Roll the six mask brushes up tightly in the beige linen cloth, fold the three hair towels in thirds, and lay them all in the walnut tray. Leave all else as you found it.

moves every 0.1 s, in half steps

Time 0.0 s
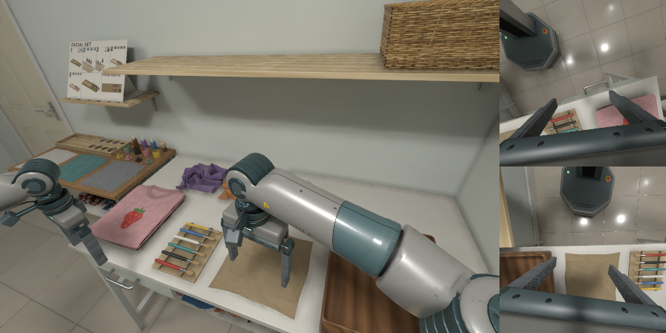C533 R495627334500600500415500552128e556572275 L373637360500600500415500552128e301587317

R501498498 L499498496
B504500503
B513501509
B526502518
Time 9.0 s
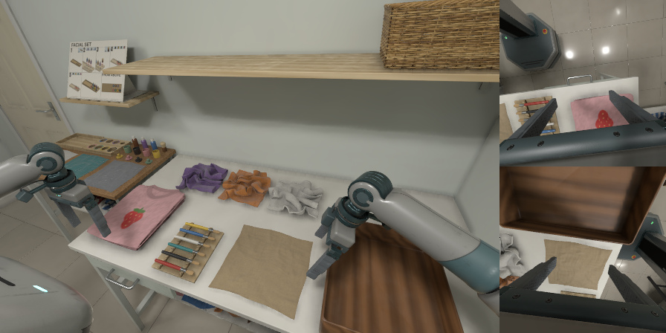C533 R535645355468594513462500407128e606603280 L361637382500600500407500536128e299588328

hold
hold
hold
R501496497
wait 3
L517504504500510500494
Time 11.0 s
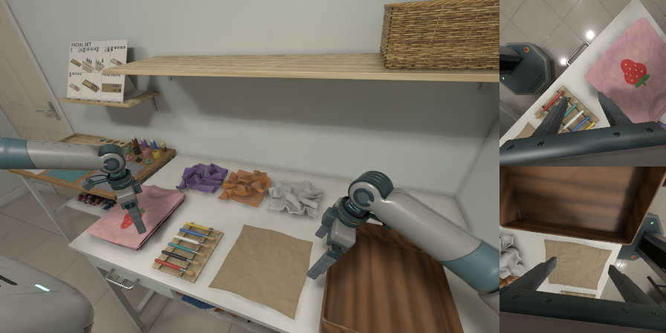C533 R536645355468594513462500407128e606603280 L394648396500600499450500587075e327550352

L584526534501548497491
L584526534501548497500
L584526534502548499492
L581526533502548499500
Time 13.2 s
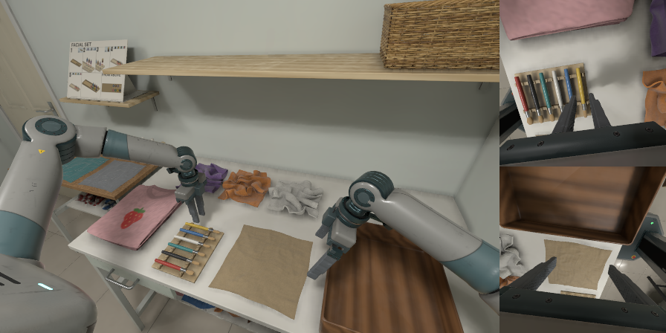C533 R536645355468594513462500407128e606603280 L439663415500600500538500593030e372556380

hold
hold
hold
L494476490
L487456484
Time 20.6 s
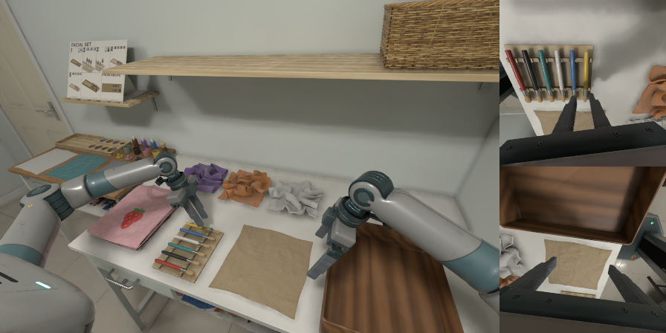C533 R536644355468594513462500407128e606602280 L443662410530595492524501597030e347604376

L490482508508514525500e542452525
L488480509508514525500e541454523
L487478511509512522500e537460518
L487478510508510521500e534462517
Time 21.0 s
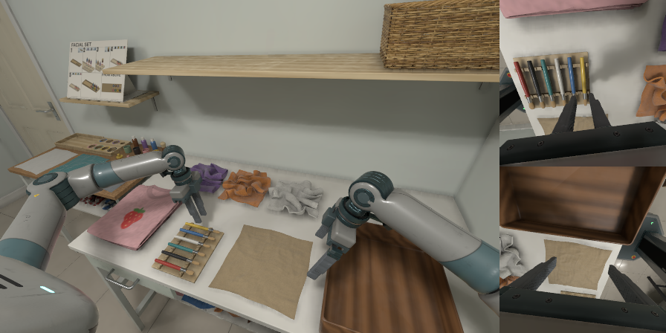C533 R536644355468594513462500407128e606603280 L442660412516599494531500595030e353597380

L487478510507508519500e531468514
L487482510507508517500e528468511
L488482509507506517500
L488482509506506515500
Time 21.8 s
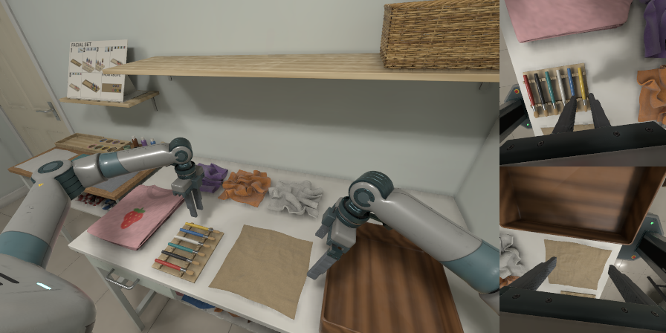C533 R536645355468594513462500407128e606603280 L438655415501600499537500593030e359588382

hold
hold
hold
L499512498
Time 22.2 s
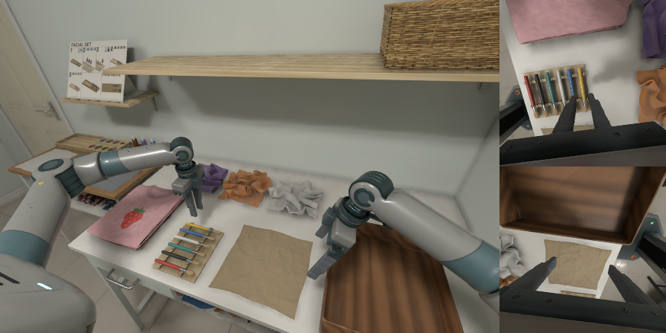C533 R536645355468594513462500407128e606603280 L438655415500600500537500593030e359587383

L497528499
L497552497
L497566499
L499576496
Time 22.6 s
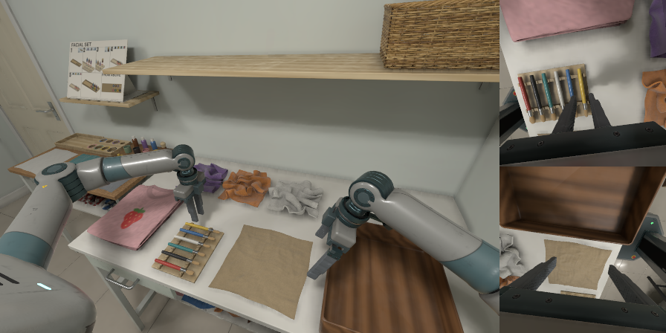C533 R536645355468594513462500407128e606603280 L438663415500600500537500593030e359591383

L499578498
L499570498
L497556499e504526500
L499534498e504514500
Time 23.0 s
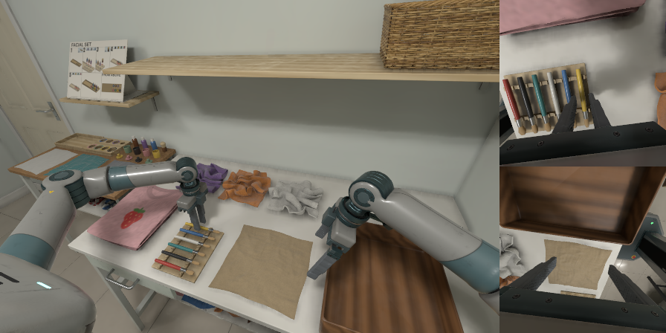C533 R536644355468594513462500407128e606603280 L438674415500600500537501593030e360597383

L499514498e500504500
hold
L499498498500500500496
hold
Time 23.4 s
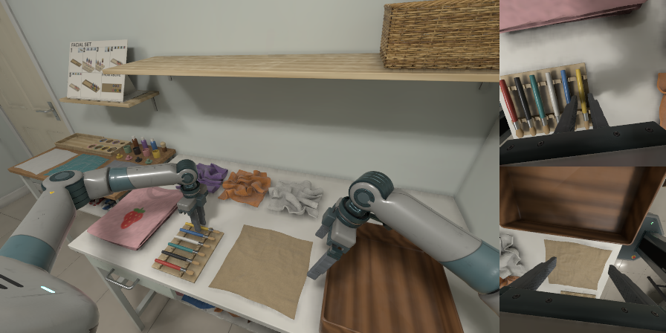C533 R536645355468594513462500407128e606603280 L438676415500600500537500593026e360597383

L499498498500500500496
hold
L499500498500500500496
hold
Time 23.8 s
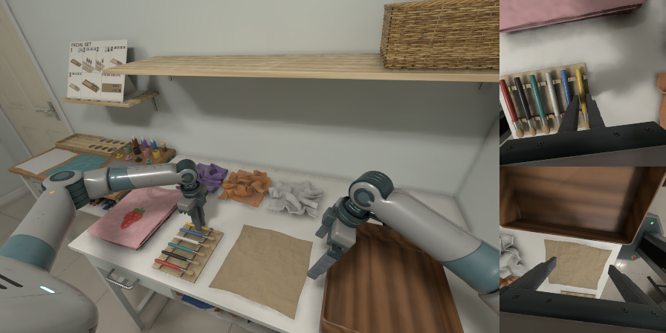C533 R536644355468594513462500407128e606603280 L438676415500600500537500593018e360597383

L499498498500500500496
hold
L499498498500500500496
hold
L499498498502500499496
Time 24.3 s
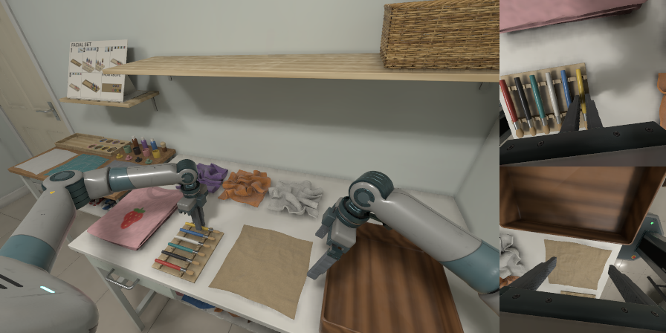C533 R536645355468594513462500407128e606603280 L438676415500600500537500593013e360597383

hold
hold
L499498498500500500500
hold
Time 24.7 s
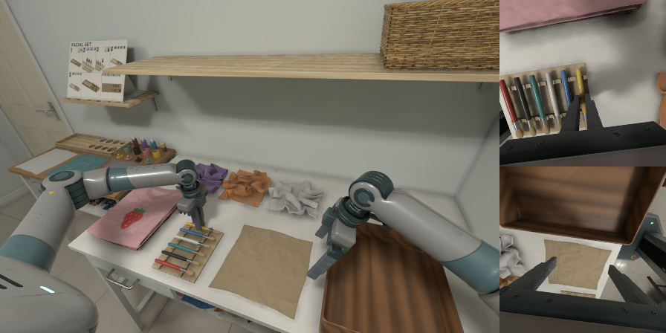C533 R536645355468594513462500407128e606603280 L438676415500600500537500593013e359597383

hold
L501486497
L505474496
L517460489
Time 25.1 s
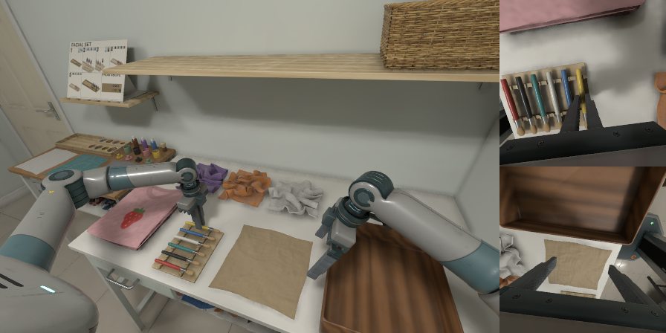C533 R536645355468594513462500407128e606603280 L438674415500600500537500593013e360597383

L530456482
L547456473
L564460467
L578468459
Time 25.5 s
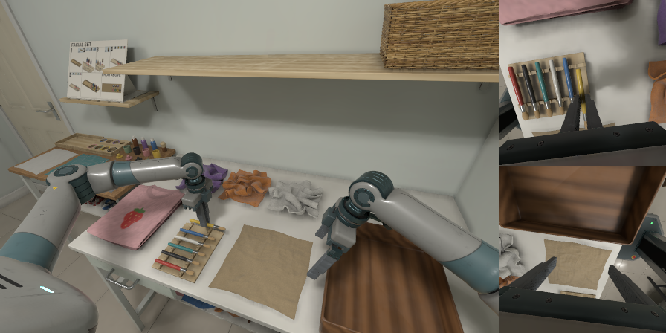C533 R536645355468594513462500407128e606603280 L446667411500600500537500593013e364594384

L590476455e574488519
L598484449e584488519
L604490447
L607496444
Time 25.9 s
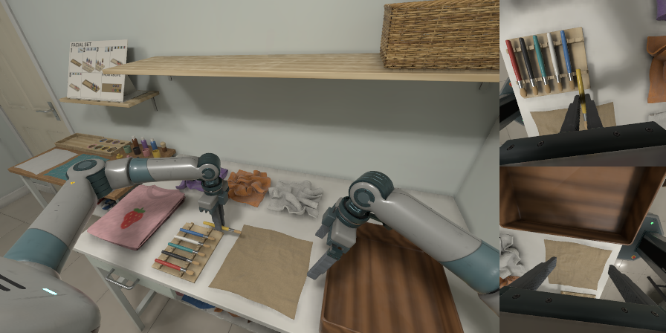C533 R536645355468594513462500407128e606603280 L463665403499600500537500593013e377592387

L609502443499500498500
L609510443
L605514444
L602520448e603512501
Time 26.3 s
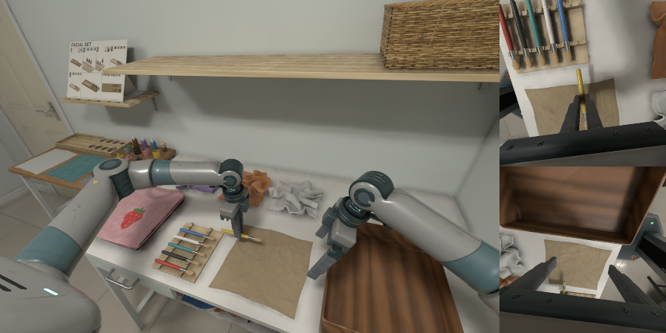C533 R536645355468594513462500407128e606603280 L478666395500600500537500593013e394593389

L596524450
L589530453
L580534456
L566538466
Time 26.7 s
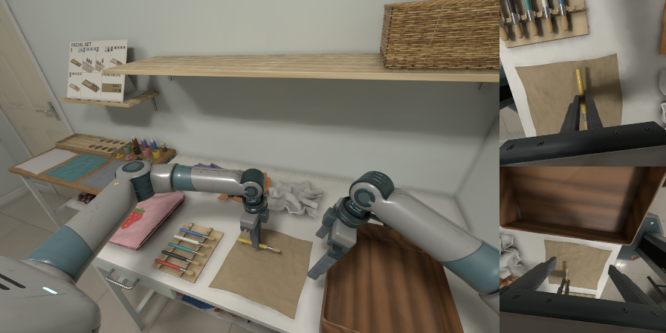C533 R536645355468594513462500407128e606603280 L495672386500600500537500593013e409596388

L552540473
L533538481
L518534486
L509522495
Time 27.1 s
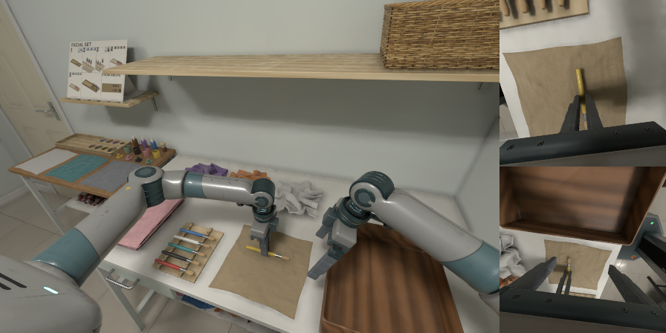C533 R536645355468594513462500407128e606603280 L501678383500600500537500593013e416600387

hold
L499502498
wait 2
L497500499
L497502499500500500510
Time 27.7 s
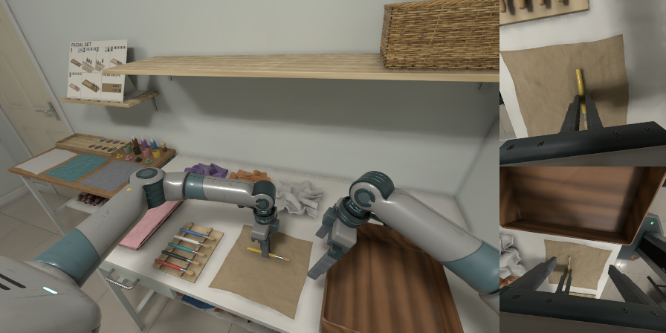C533 R536645355468594513462500407128e606603280 L502679383500600500537500593013e417601387

L497502499500500500506
hold
hold
hold
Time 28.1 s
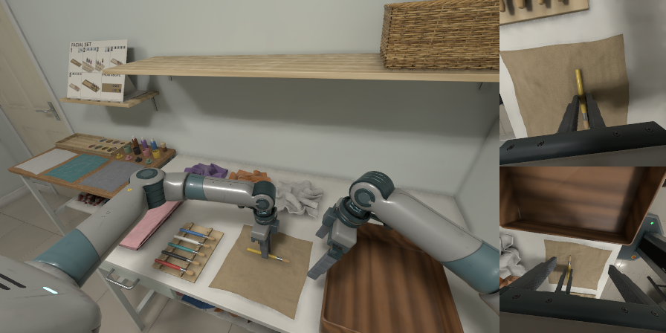C533 R536645355468594513462500407128e606603280 L502679383500600500537500593019e417602387

hold
hold
hold
L494486500
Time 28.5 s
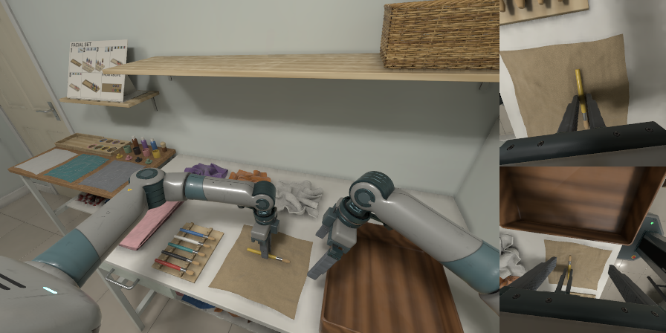C533 R536645355468594513462500407128e606603280 L502679383500600500537500593019e417602387

L490474502
L479460506
L465454509e472472506
L446452517e454466509
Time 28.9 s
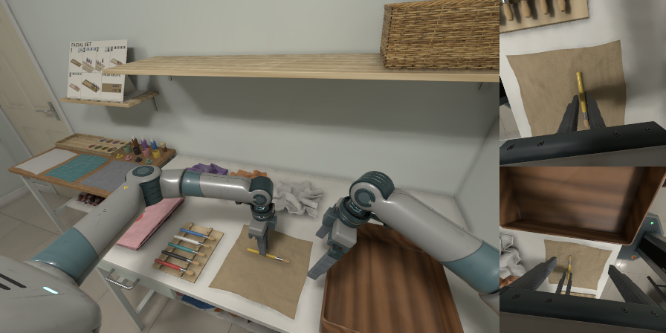C533 R536645355468594513462500407128e606603280 L499675384500600500537500593019e414599387

L431452522500500500503
L417458528
L405460532500500500503
L395466534
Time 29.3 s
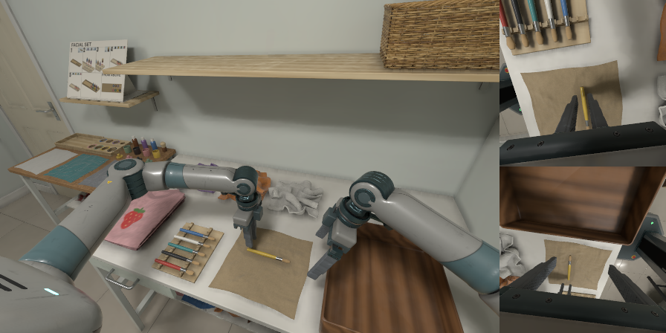C533 R536645355468594513462500407128e606603280 L487667389500600500537500593024e402594389

L388472537500500500503
L384478538
L380482540e389488490
L380490540
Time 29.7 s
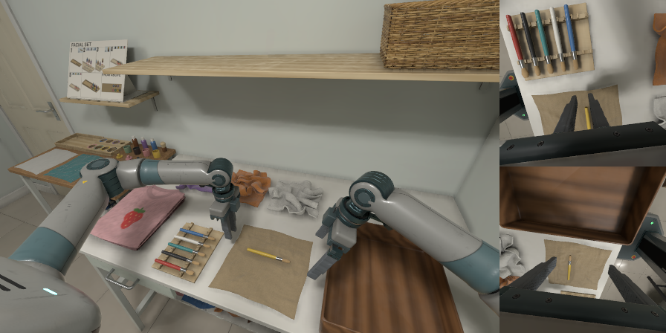C533 R536645355468594513462500407128e606603280 L469664395501600500538499593027e383592388

L380496540
L386506538
L392512536
L401522532
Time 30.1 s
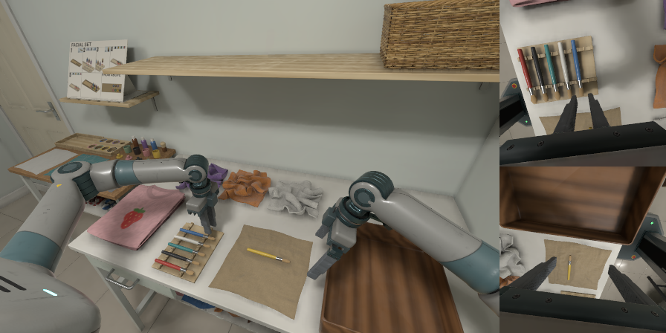C533 R536644355468594513462500407128e606603280 L450664402501600500538500593027e366592385

L410530528e434514478
L427540522e452518482
L444546517e467520487
L465546509e484522493
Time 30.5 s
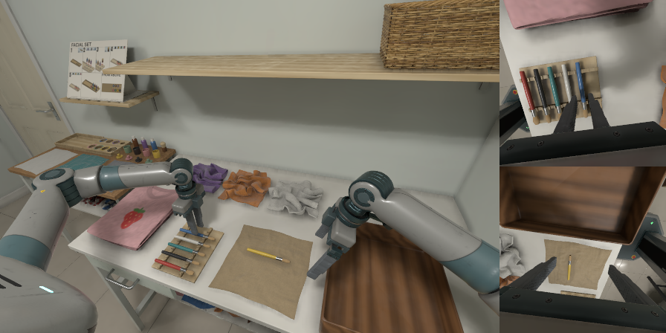C533 R536644355468594513462500407128e606603280 L437670406500600500538500593027e355595381

L481540505
L492524501
hold
hold
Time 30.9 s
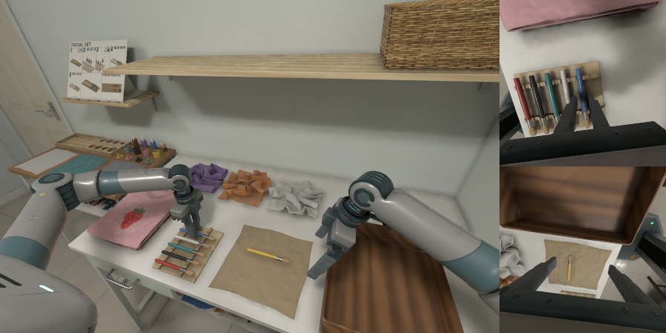C533 R536645355468594513462500407128e606603280 L434676407500600500537500593027e354597380

hold
L499498498500500500496
hold
L500498500500500500496
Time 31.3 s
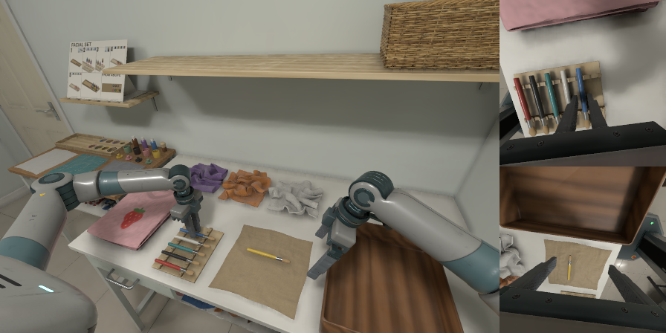C533 R536645355468594513462500407128e606603280 L434676407500600500537500593023e354597380

hold
L501498497500500500496
hold
L499498498500500500496
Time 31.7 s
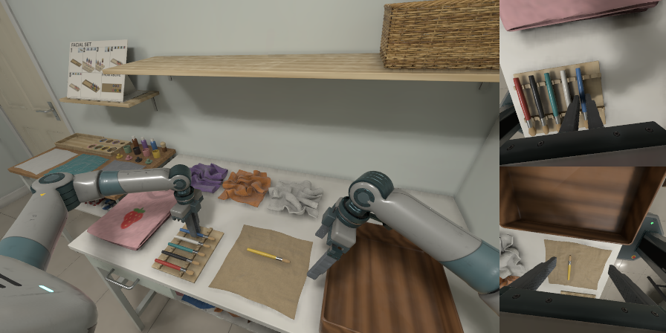C533 R536645355468594513462500407128e606603280 L435676407500600500537500593015e354597381

hold
L499498498500500500496
hold
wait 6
L503486497
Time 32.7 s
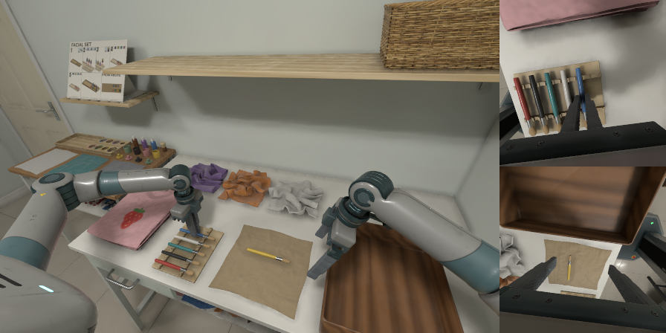C533 R536645355468594513462500407128e606603280 L435676407500600500537500593012e354597381

L507474495
L518460491
L530456484
L548456475
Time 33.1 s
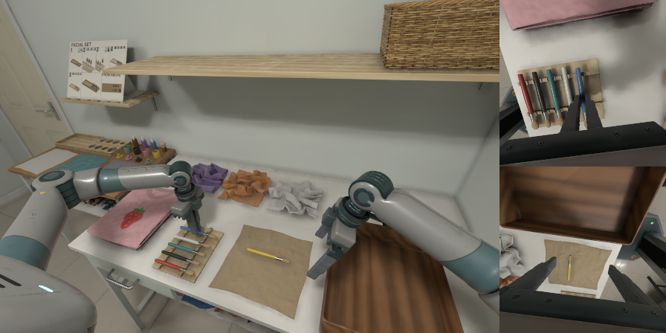C533 R536644355468594513462500407128e606603280 L437671406500600500538500593012e355595381

L565458468
L579466461
Re499502503 L590474456e582484524
L599482451
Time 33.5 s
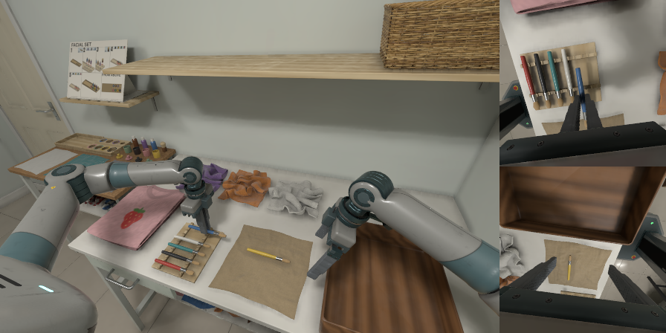C533 R536645355468594513462500407128e606603280 L449665400500600500537500593012e365593385

L605488449
L608494445
L610502447
L608508447
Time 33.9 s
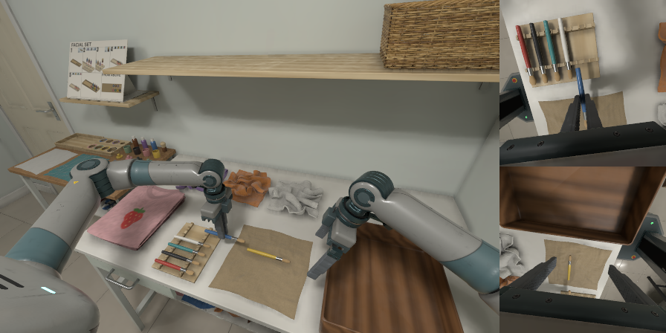C533 R536645355468594513462500407128e606603280 L466664392500600500537500593012e382592388

L606512448e608508507
L603518449e608510503
L599522451e603510499
L590530455
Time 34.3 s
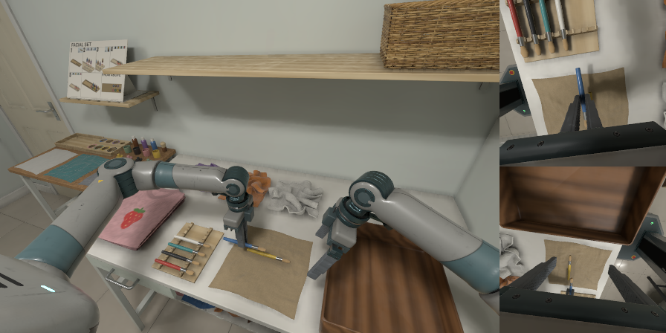C533 R536645355468594513462500407128e606603280 L484667384500600500537500593012e399593389

L581532460
L566536466
L554538473
L535538480
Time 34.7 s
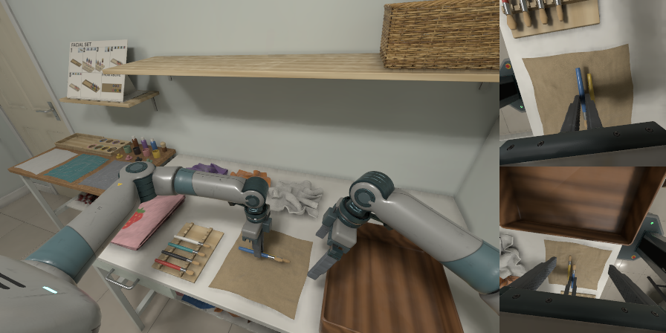C533 R536645355468594513462500407128e606603280 L496673378500600500538500593012e412597388

L519536488
L509528495
L501522497
hold
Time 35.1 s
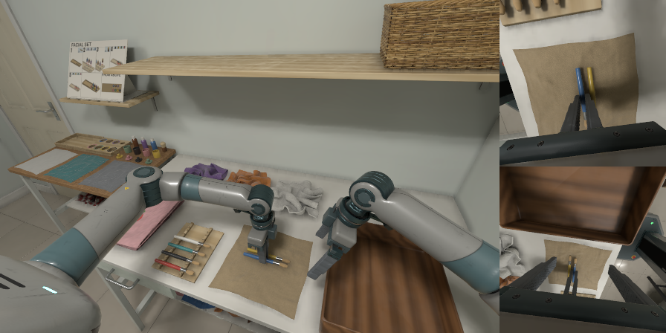C533 R536645355468594513462500407128e606603280 L499678377500600500537500593012e415601387

L497506499500500500510
L497500499500500500506
hold
hold
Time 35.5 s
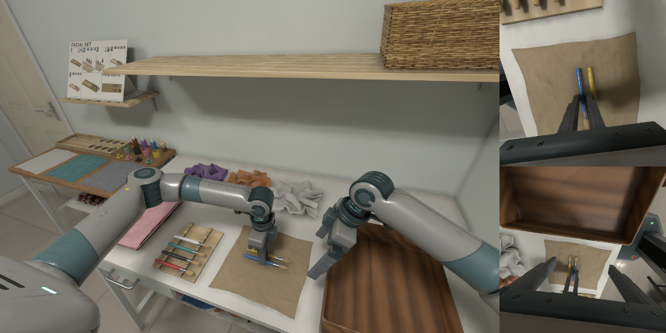C533 R536645355468594513462500407128e606603280 L499679377500600500537500593018e415601387

hold
hold
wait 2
L496498500
hold
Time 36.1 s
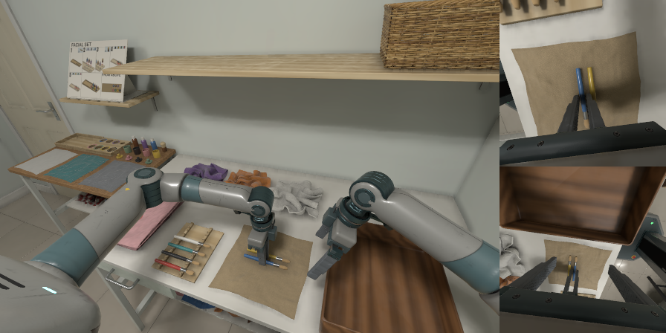C533 R536645355468594513462500407128e606603280 L499679377500600500537500593018e415601387

hold
hold
hold
L497486499
L497474499
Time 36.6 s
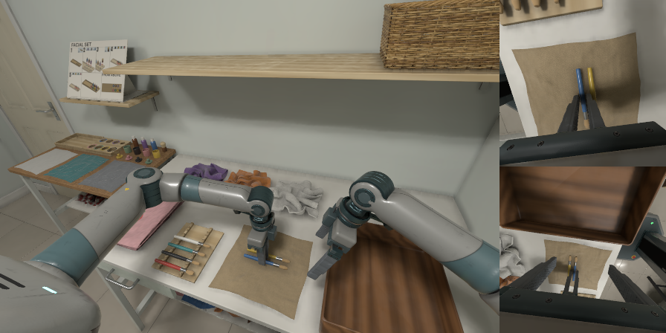C533 R536645355468594513462500407128e606603280 L499678377500600500537500593018e415601387

L494464500
L488464502
L476462505
L461458511
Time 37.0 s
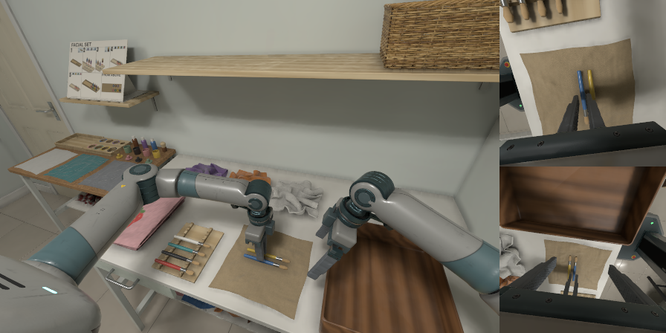C533 R536645355468594513462500407128e606603280 L497673377500600500537500593018e413598387

L442458516
L427460522500500500503e431472510
L413464525
L404466529500500500504
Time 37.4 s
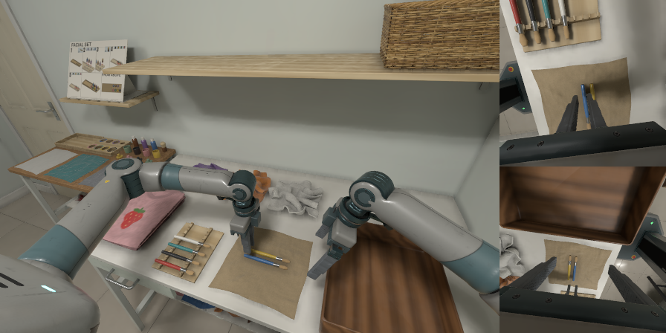C533 R536644355468594513462500407128e606603280 L485666381500600500537500593025e403594389

L395472532
L389476534
L383482535
L381486535501500502503e387492486
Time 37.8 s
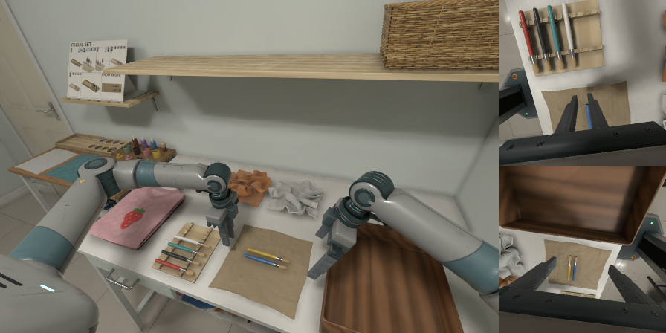C533 R536645355468594513462500407128e606603280 L467663387501600500538500593028e384592388

L381494535e390492481
L383498535
L386508533
L391514534
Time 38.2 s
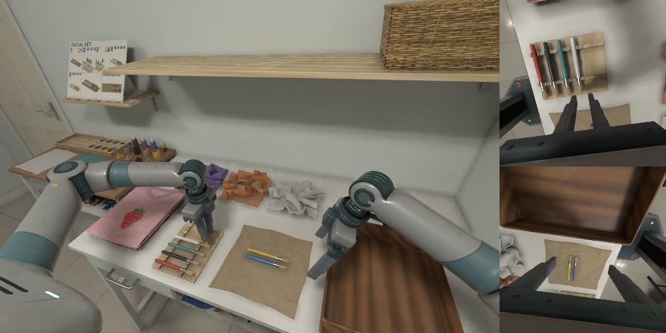C533 R536644355468594513462500407128e606604280 L448663393500600500537500593028e366591385

L400524530
L411532526
L431540520
L447546514
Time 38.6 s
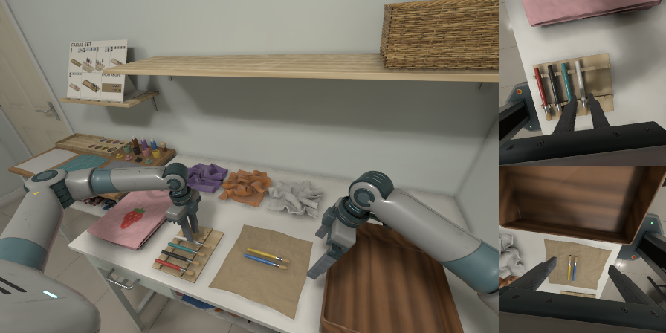C533 R536644355468594513462500407128e606604280 L434669397500600500538500593028e352594380

L467544509500500500500
L480538503e489514494
L490524502
hold
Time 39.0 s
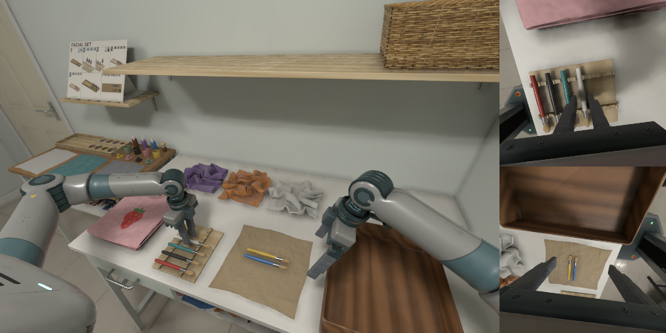C533 R536644355468594513462500407128e606602280 L431674398500600500538500593028e349597378

hold
hold
L501498497500500500496
hold
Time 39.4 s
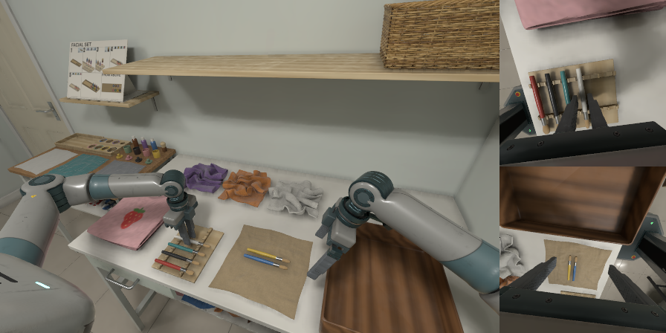C533 R536645355468594513462500407128e606602280 L431675398500600500538500593024e349597378

L501498497500500500496
L499498498
L499498498500500500496
hold
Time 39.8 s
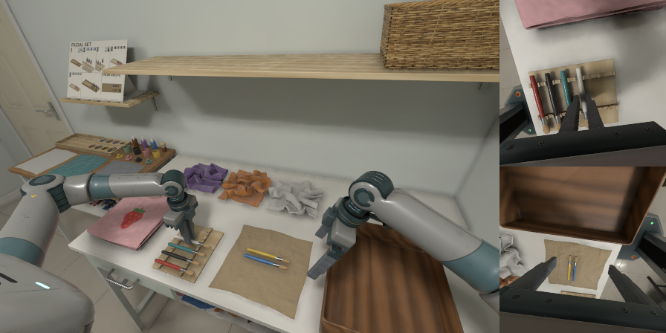C533 R536645355468594513462500407128e606602280 L431675398500600500538500593016e349597378

L499498498500500500495
hold
L499498498500500500497
hold
